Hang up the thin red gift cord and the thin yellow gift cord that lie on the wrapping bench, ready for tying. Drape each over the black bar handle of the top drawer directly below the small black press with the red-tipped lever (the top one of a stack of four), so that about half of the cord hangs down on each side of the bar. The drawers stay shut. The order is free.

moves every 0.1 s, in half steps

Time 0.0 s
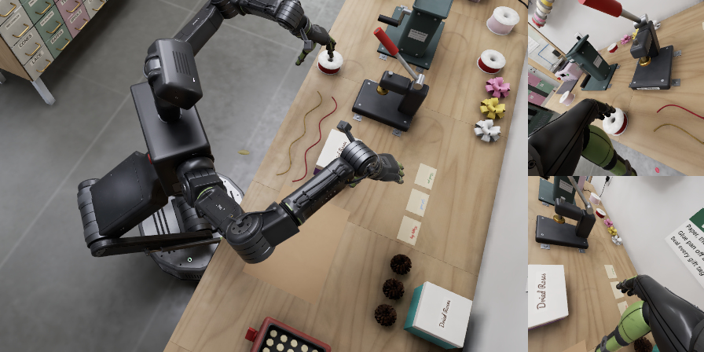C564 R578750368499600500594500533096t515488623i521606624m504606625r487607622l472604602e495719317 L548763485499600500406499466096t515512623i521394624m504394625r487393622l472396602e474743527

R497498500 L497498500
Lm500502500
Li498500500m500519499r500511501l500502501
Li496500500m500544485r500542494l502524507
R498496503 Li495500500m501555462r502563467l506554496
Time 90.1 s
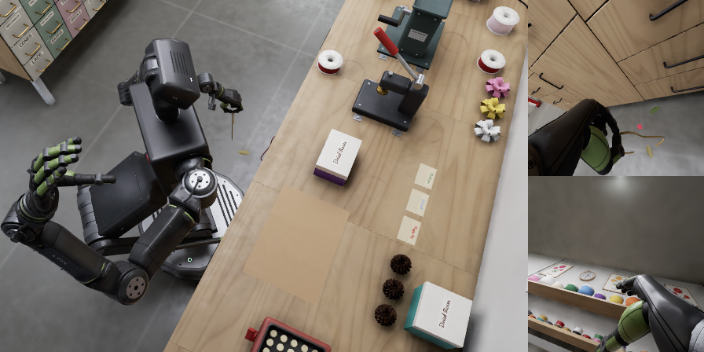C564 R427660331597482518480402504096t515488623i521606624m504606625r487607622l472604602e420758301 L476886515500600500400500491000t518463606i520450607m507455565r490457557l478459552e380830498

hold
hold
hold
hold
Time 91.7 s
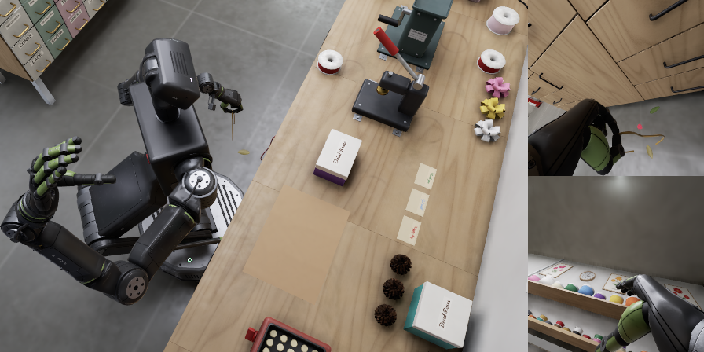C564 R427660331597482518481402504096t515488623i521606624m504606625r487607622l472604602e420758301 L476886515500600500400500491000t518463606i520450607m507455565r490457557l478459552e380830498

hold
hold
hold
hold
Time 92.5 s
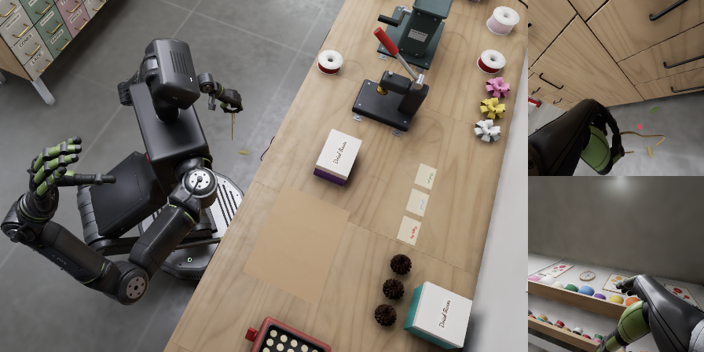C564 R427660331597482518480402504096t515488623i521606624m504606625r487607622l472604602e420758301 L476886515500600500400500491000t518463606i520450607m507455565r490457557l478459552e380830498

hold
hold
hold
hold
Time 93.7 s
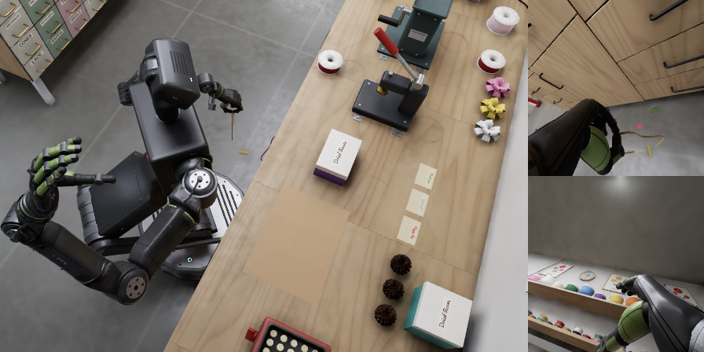C564 R427660331597482518480402504096t515488623i521606624m504606625r487607622l472604602e420758301 L476886515500600500400500491000t518463606i520450607m507455565r490457557l478459552e380830498

hold
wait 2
L503496500
L514482498
L528464499501502498500
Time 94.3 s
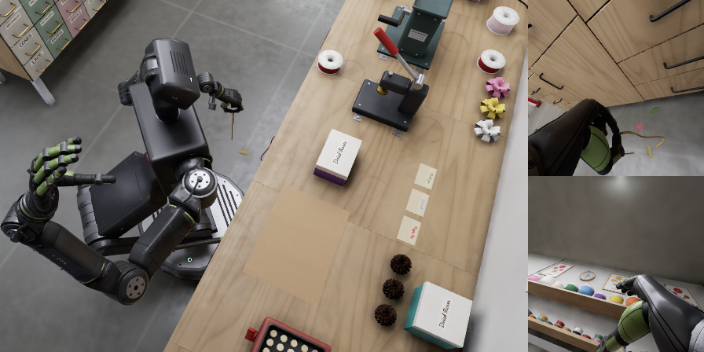C564 R427660331597482518480402504096t515488623i521606624m504606625r487607622l472604602e420758301 L477884515500600500400500491000t518463606i520450607m507455565r490457557l478459552e381830498

L537452497500502497500
L541444498500502497500
L542442496500502497500
L542444496500502497500
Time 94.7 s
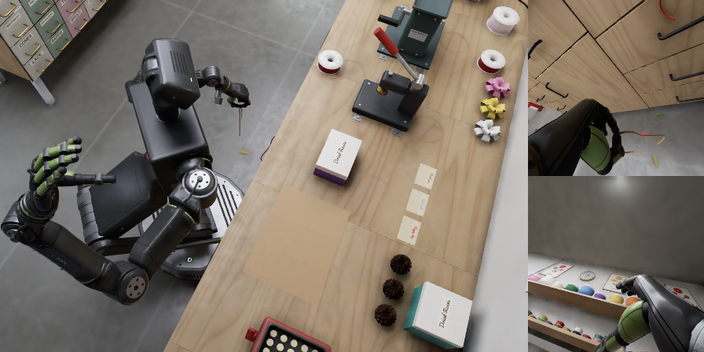C564 R427660331597482518481402504096t515488623i521606624m504606625r487607622l472604602e420758301 L485873515502600500400502493000t518463606i520450607m507455565r490457557l478459552e387832503

L542444496500500497500
L542442496500500497500
L542444496500502497500
L541444498500502497500
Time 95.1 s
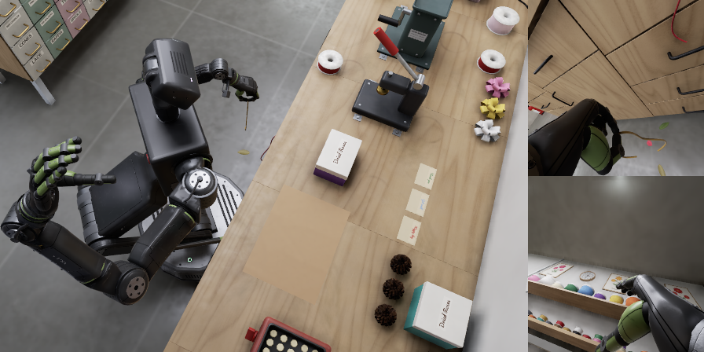C564 R427660331597482518481402504096t515488623i521606624m504606625r487607622l472604602e420758301 L495861514504600500400504493000t518463606i520450607m507455565r490457557l478459552e397834508

L541444498500502497500e552508521
L541444495500502497500
L540442492500500497500
L539440494500500497500
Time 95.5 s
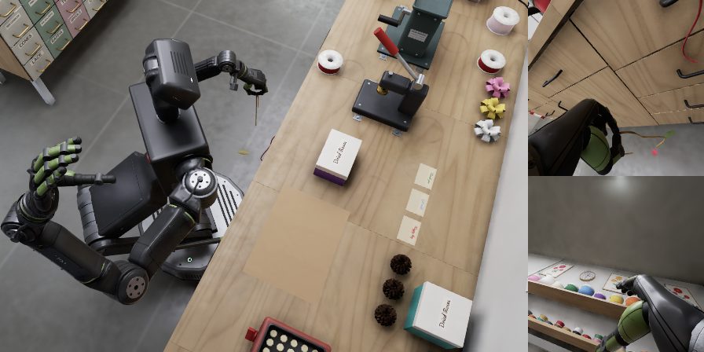C564 R427660331597482518481402504096t515488623i521606624m504606625r487607622l472604602e420758302 L503848513506600500400506494000t518463606i520450607m507455565r490457557l478459552e410835513

L536440492500500497500
L531440488500498497500
L526438485500496497500
L523436482498494496500
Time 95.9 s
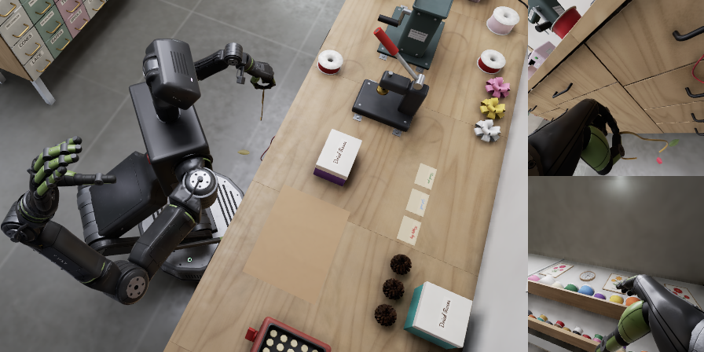C564 R427660331597482518481402504096t515488623i521606624m504606625r487607622l472604602e420758302 L510835510508600500401508493000t518463606i520450607m507455565r490457557l478459552e423833517

L520436480497494498500
L515436476497492498500
L510436473497490498500
L506436472497490498500e554468525
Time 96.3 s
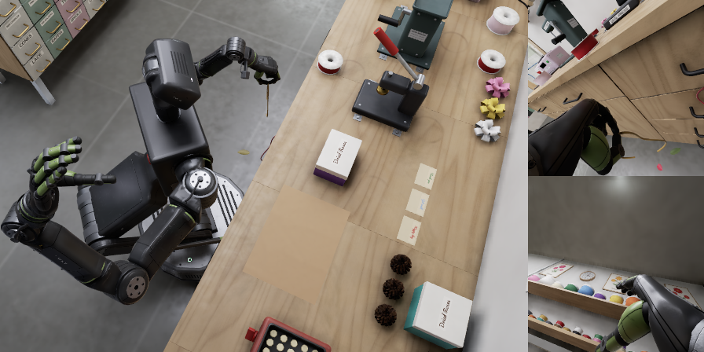C564 R427660331597482518481402504096t515488623i521606624m504606625r487607622l472604602e420758302 L513821505510599499401510486000t518463606i520450607m507455565r490457557l478459552e436831519

L504436471497490498500e546452542
L501438471497488498500e547444544
L500440470497488498500e552440538
L498438469496488499500e555436533
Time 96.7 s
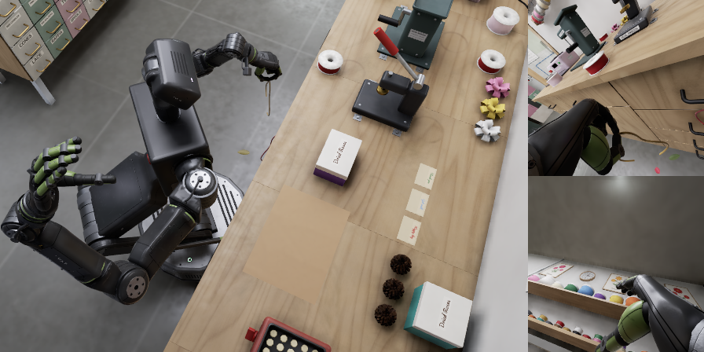C564 R427660331597482518480402504096t515488623i521606624m504606625r487607622l472604602e420758302 L514809499512599498403512479000t518463606i520450607m507455565r490457557l478459552e447819528

L499438467496488499500e556428529
L499438467497490498500e547410537
L499438467497490498500e540392544
L498438469496488499500e536380539
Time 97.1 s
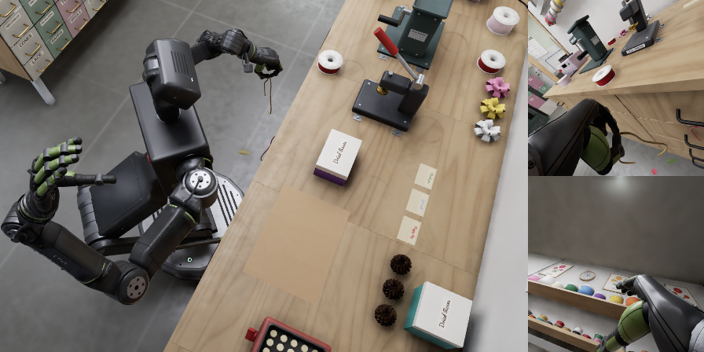C564 R427660330597482518481402504096t515488623i521606624m504606625r487607622l472604602e420758302 L513796492514599497405513470000t518463606i520450607m507455565r490457557l478459552e458800536

L500436470494488498500e530380527
L500436470495488496500e527384515
L498438469495488496500e524390505
Re500500500 L499436467497488498500e524390495
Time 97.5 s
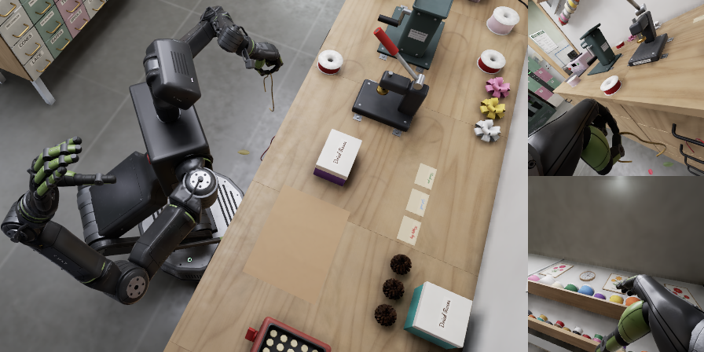C564 R427660331597482518481402504096t515488623i521606624m504606625r487607622l472604602e419758302 L512781484517599496409514460000t518463606i520450607m507455565r490457557l478459552e464775540

L499436467497488498500e518392489
L500438470497488498500e515404483
L499448474496490499500e509422482
L500460480496494499500e504440481
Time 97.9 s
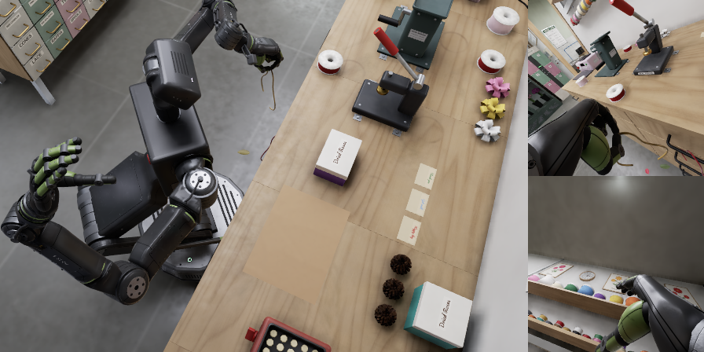C564 R427660330597482518481402504096t515488623i521606624m504606625r487607622l472604602e420758302 L512768477518598496414514451000t518463606i520450607m507455565r490457557l478459552e467754536

L501476488498496499500e503468492
Le501486496
hold
hold
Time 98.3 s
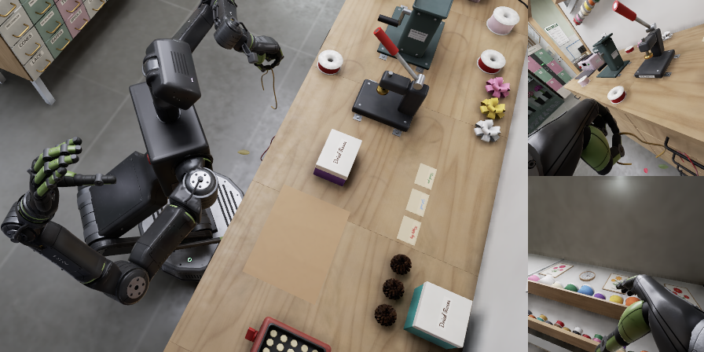C564 R427660330597482518481402504096t515488623i521606624m504606625r487607622l472604602e420758301 L512765475519598495415514450000t518463606i520450607m507455565r490457557l478459552e468749535

hold
hold
L502500504
L504500505
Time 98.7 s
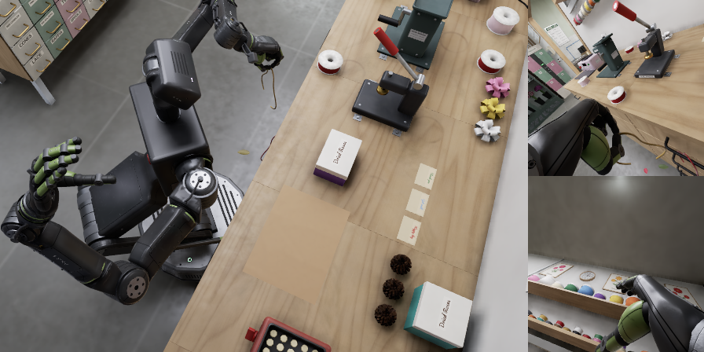C564 R427660330597482518481402504096t515488623i521606624m504606625r487607622l472604602e420758302 L512765476519598495415514450000t518463606i520450607m507455565r490457557l478459552e468749535

hold
hold
L502500501
hold
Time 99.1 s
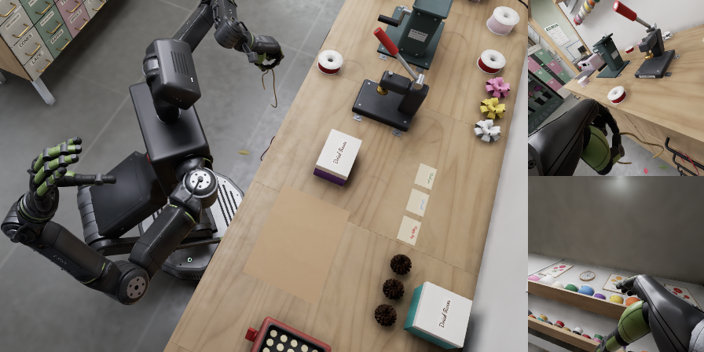C564 R427660330597482518481402504096t515488623i521606624m504606625r487607622l472604602e420758302 L512765476519598495415514450000t518463606i520450607m507455565r490457557l478459552e467750535

hold
L512502494500514500500e491498506
L523502485500528500500e482496511
L529500484500534500500e481498513
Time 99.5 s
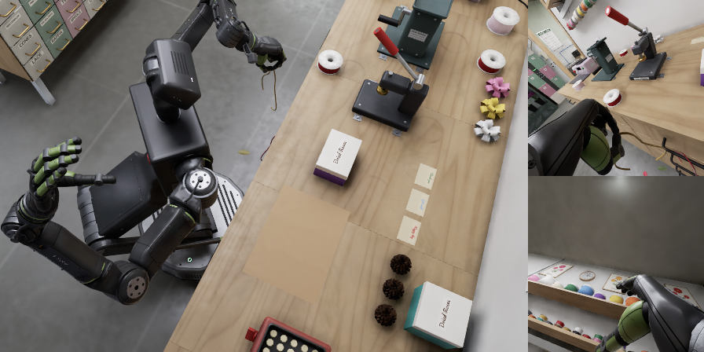C564 R427660330597482518481402504096t515488623i521606624m504606625r487607622l472604602e420758302 L515765474518598494410514459000t518463606i520450607m507455565r490457557l478459552e466749536

L530500483500536500500e487506511
L530502483500536500500
L530504483498534499500
L529502481498534499500
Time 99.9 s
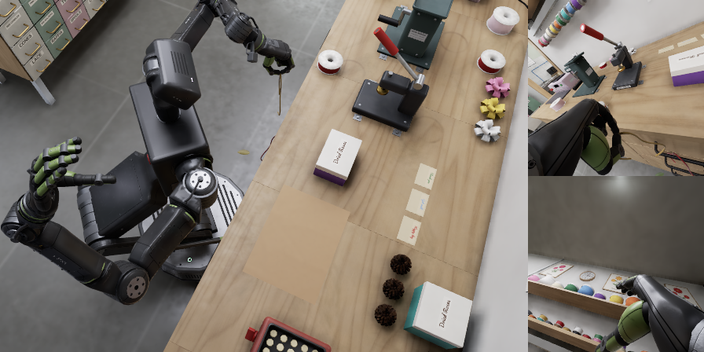C564 R427660330597482518481402504096t515488623i521606624m504606625r487607622l472604602e420758302 L521766469516598489402514484000t518463606i520450607m507455565r490457557l478459552e465752537

L529502481500534500500
L529504481500534500500
L527508483500532500500
L522514487498524499500
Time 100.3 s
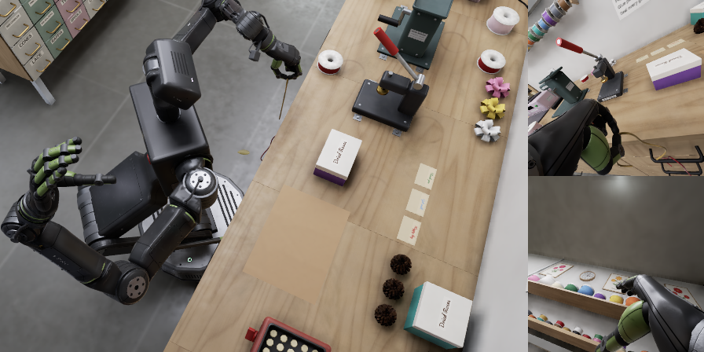C564 R427660330597482518481402504096t515488623i521606624m504606625r487607622l472604602e420758302 L526767465512598486401514509000t518463606i520450607m507455565r490457557l478459552e467757537

L516520492498516499500
L511524496
L508524499
L506524499
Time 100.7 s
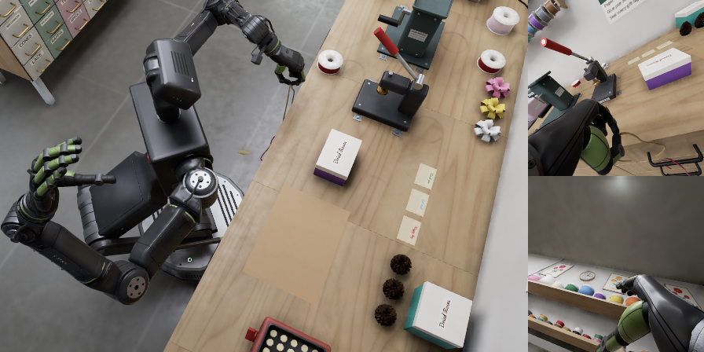C564 R427660330597482518481402504096t515488623i521606624m504606625r487607622l472604602e420758302 L529772463512598484402514516000t518463606i520450607m507455565r490457557l478459552e468761537

L504522501
L503514502
hold
hold
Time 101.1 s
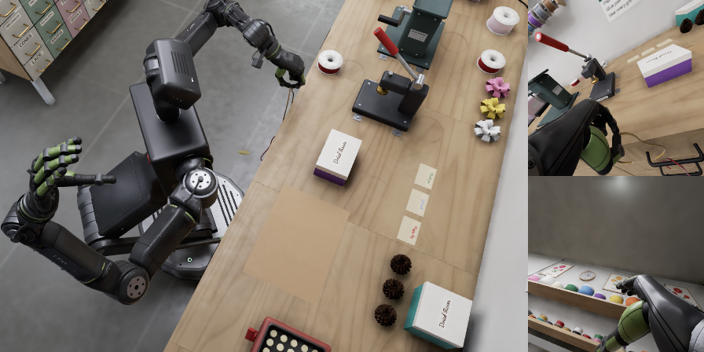C564 R427660330597482518481402504096t515488623i521606624m504606625r487607622l472604602e420758302 L529775463512598484402514516000t518463606i520450607m507455565r490457557l478459552e468763537

L502500501
hold
hold
hold
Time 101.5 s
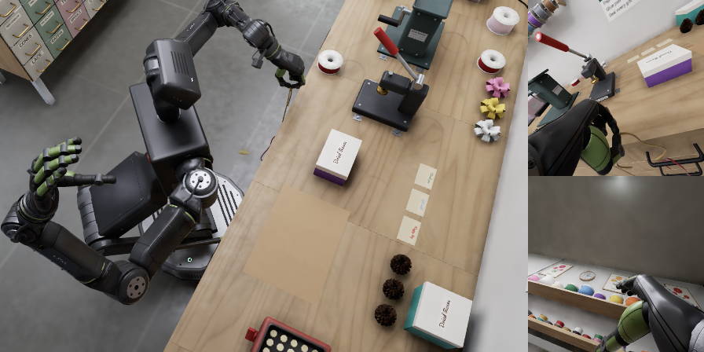C564 R427660330597482518481402504096t515488623i521606624m504606625r487607622l472604602e420758302 L529775463512598484402514516000t518463606i520450607m507455565r490457557l478459552e468763537

hold
hold
hold
hold
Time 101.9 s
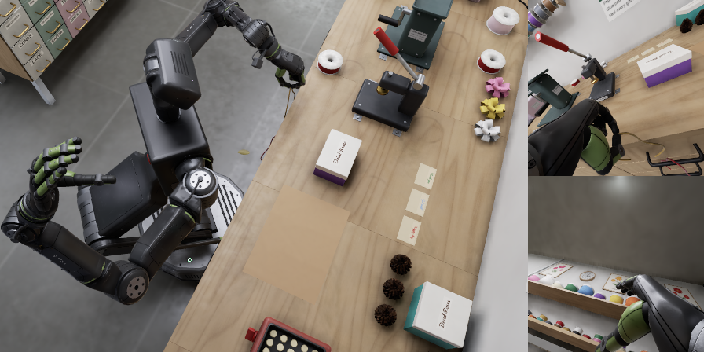C564 R427660330597482518481402504096t515488623i521606624m504606625r487607622l472604602e420758302 L529775463512598484402514516000t518463606i520450607m507455565r490457557l478459552e468763537

hold
hold
hold
hold
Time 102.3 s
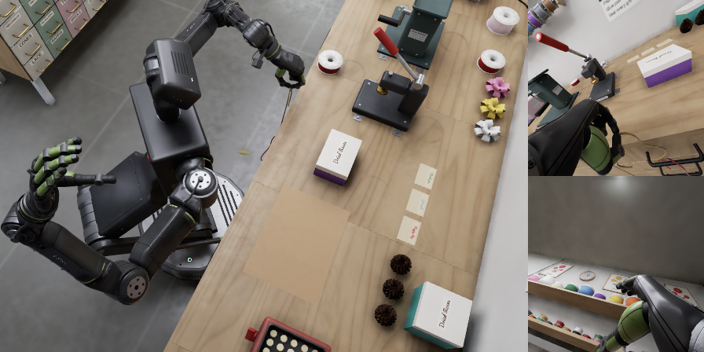C564 R427660330597482518481402504096t515488623i521606624m504606625r487607622l472604602e420758302 L529775463512598484402514516000t518463606i520450607m507455565r490457557l478459552e468763537

hold
hold
hold
hold
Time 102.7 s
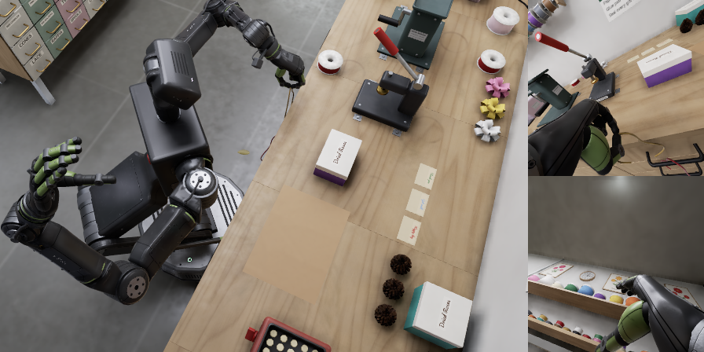C564 R427660330597482518481402504096t515488623i521606624m504606625r487607622l472604602e420758302 L529775463512598484402514516000t518463606i520450607m507455565r490457557l478459552e468763537

hold
hold
hold
hold
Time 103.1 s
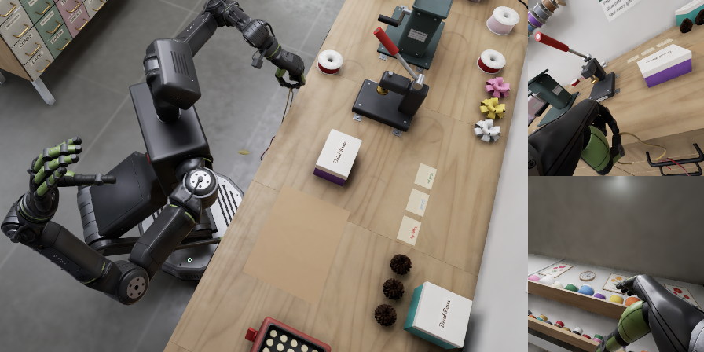C564 R427660330597482518481402504096t515488623i521606624m504606625r487607622l472604602e420758302 L529775463512598484402514516000t518463606i520450607m507455565r490457557l478459552e468763537

hold
hold
hold
hold
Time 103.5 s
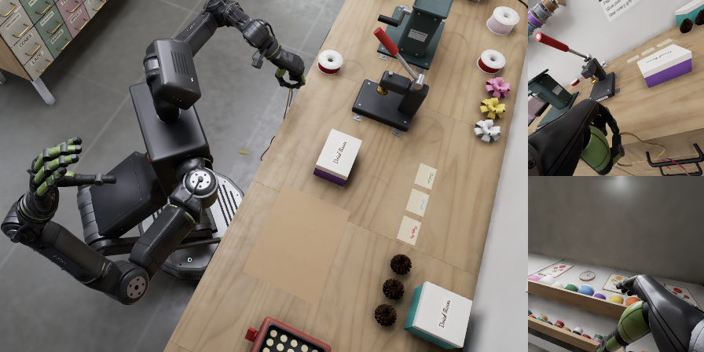C564 R427660330597482518481402504096t515488623i521606624m504606625r487607622l472604602e420758302 L529775463512598484402514516000t518463606i520450607m507455565r490457557l478459552e468763537

hold
hold
hold
hold
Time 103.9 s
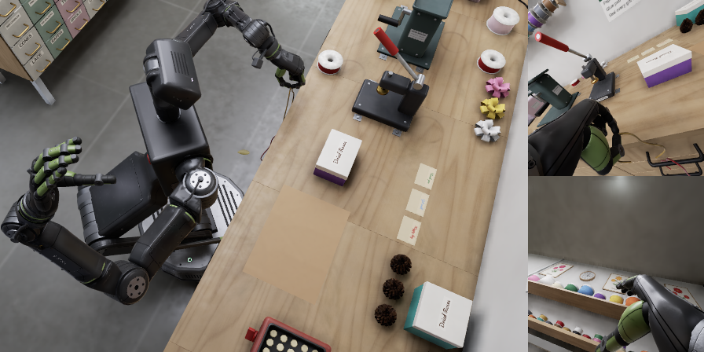C564 R427660330597482518481402504096t515488623i521606624m504606625r487607622l472604602e420758302 L529775463512598484402514516000t518463606i520450607m507455565r490457557l478459552e468763537

L507504500500502500500
L512512501500504500500
L510520503
L505524504
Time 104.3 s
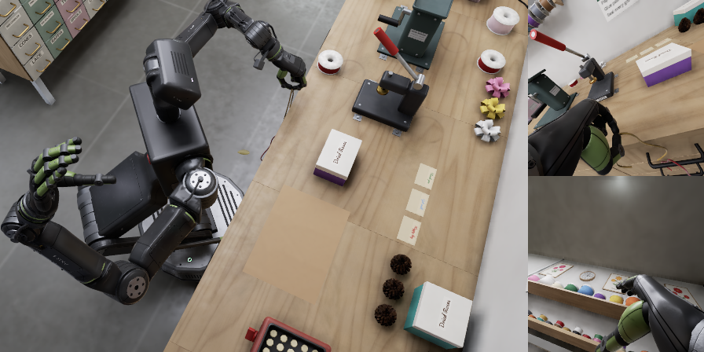C564 R427660330597482518481402504096t515488623i521606624m504606625r487607622l472604602e420758302 L531777463511598484403514518000t518463606i520450607m507455565r490457557l478459552e468764537

L502524501
L502524501
L502526504
L502526504
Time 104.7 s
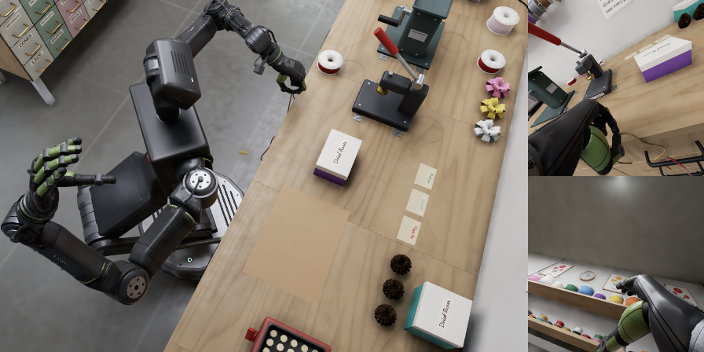C564 R427660330597482518481402504096t515488623i521606624m504606625r487607622l472604602e420758302 L531783463511598484403514518000t518463606i520450607m507455565r490457557l478459552e467768538

L502526504
L503522502
L502512501
L502504501
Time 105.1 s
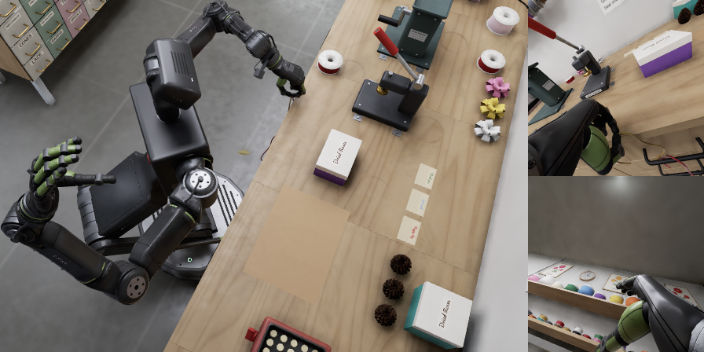C564 R427660330597482518481402504096t515488623i521606624m504606625r487607622l472604602e420758302 L531787463511598484403514518000t518463606i520450607m507455565r490457557l478459552e466770538

hold
hold
hold
hold
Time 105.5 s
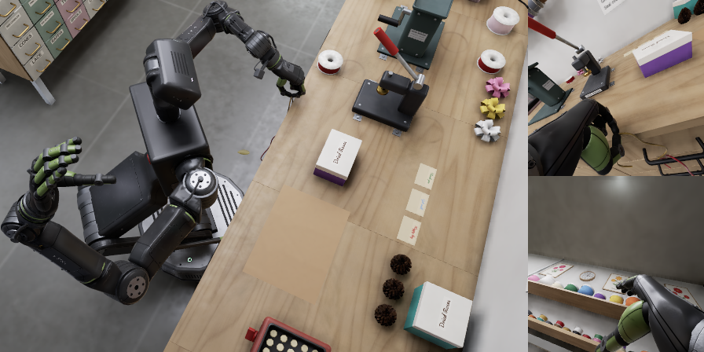C564 R427660330597482518481402504096t515488623i521606624m504606625r487607622l472604602e420758302 L531787463511598484403514518000t518463606i520450607m507455565r490457557l478459552e466770538

hold
hold
hold
hold
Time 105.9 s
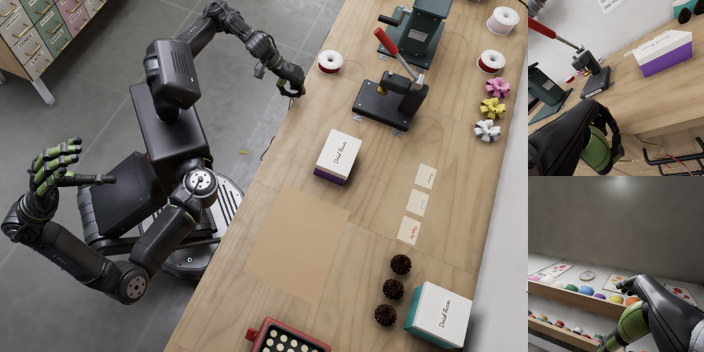C564 R427660330597482518481402504096t515488623i521606624m504606625r487607622l472604602e420758302 L531787463511598484403514518000t518463606i520450607m507455565r490457557l478459552e466770538

hold
hold
hold
hold
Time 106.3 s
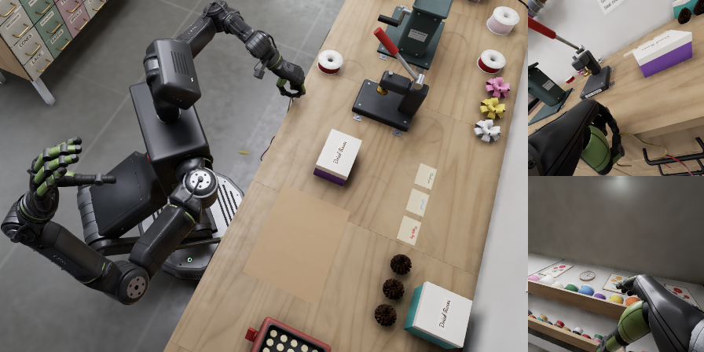C564 R427660330597482518481402504096t515488623i521606624m504606625r487607622l472604602e420758302 L531787463511598484403514518000t518463606i520450607m507455565r490457557l478459552e466770538

hold
hold
hold
hold
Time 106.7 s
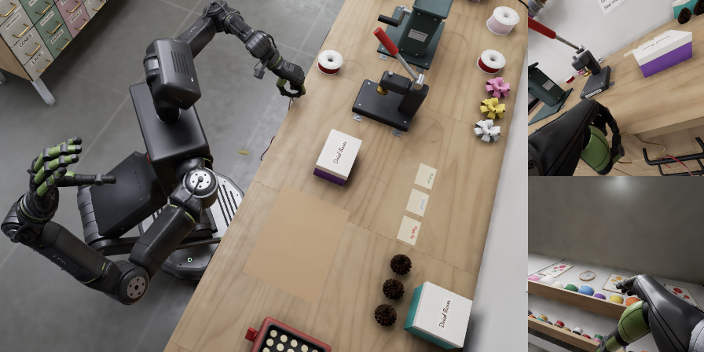C564 R427660330597482518481402504096t515488623i521606624m504606625r487607622l472604602e420758302 L531787463511598484403514518000t518463606i520450607m507455565r490457557l478459552e466770538

hold
hold
hold
hold
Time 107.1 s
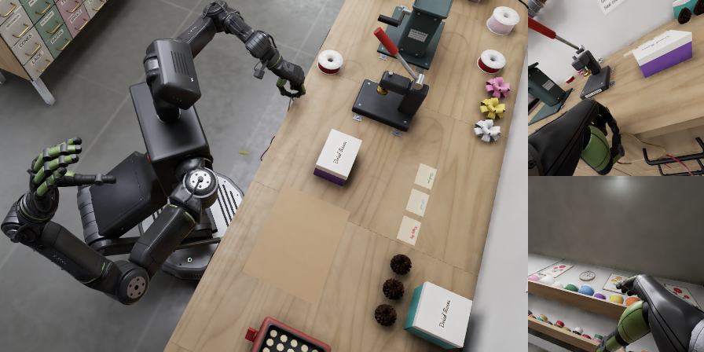C564 R427660330597482518481402504096t515488623i521606624m504606625r487607622l472604602e420758302 L531787463511598484403514518000t518463606i520450607m507455565r490457557l478459552e466770538

hold
hold
hold
hold
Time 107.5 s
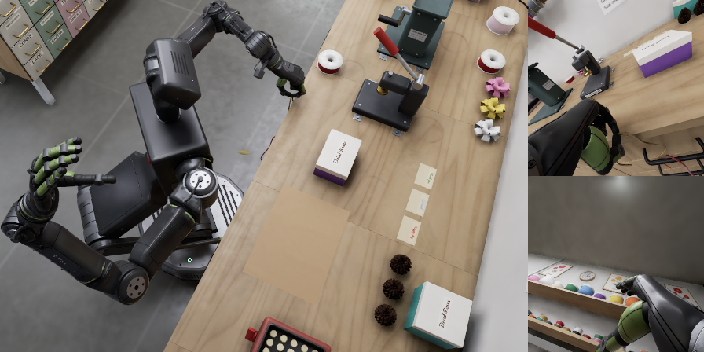C564 R427660330597482518481402504096t515488623i521606624m504606625r487607622l472604602e420758302 L531787463511598484403514518000t518463606i520450607m507455565r490457557l478459552e466770538

hold
hold
hold
hold
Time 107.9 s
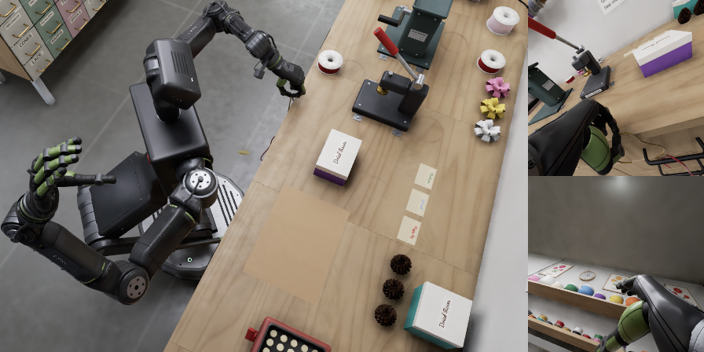C564 R427660330597482518481402504096t515488623i521606624m504606625r487607622l472604602e420758302 L531787463511598484403514518000t518463606i520450607m507455565r490457557l478459552e466770538

hold
hold
hold
hold
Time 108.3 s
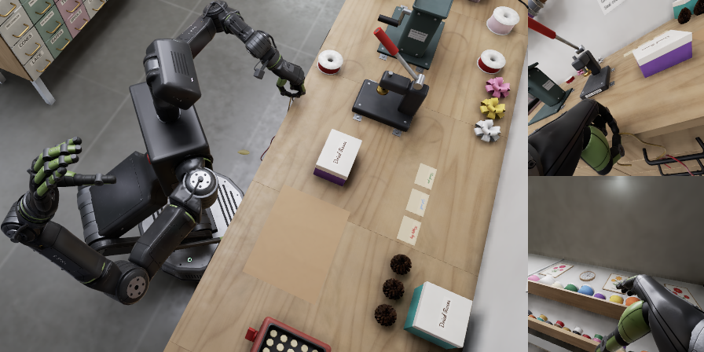C564 R427660330597482518481402504096t515488623i521606624m504606625r487607622l472604602e420758302 L531787463511598484403514518000t518463606i520450607m507455565r490457557l478459552e466770538

hold
hold
hold
hold
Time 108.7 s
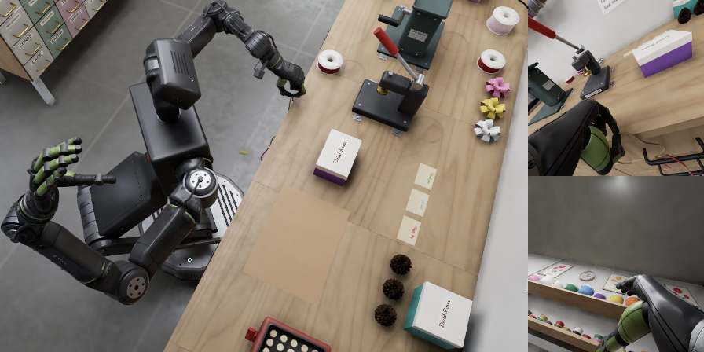C564 R427660330597482518481402504096t515488623i521606624m504606625r487607622l472604602e420758302 L531787463511598484403514518000t518463606i520450607m507455565r490457557l478459552e466770538

hold
hold
hold
hold
